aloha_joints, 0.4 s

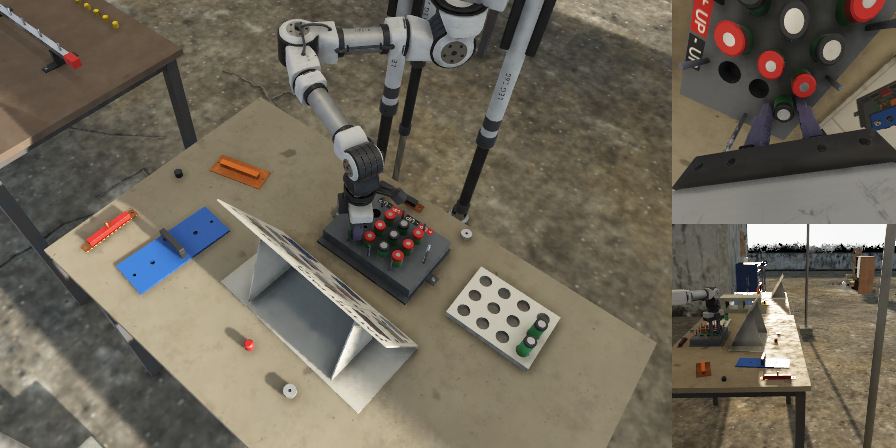R joints 63 92 -94 116 -90 86 -67, 679 -38 865, 0 0 -100, 87 50 0, 34. Torso joints 628. Base. Camera 1340 180 1839, -54 -22 -81, -42 91 3
[1.097, 1.599, -1.640, 2.027, -1.579, 1.496, -1.166, 0.31, 0.628, 0.000, 0.000, 0.000]

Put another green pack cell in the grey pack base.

[1.030, 1.687, -1.515, 2.009, -1.445, 1.571, -1.113, 0.34, 0.628, 0.000, 0.000, 0.000]
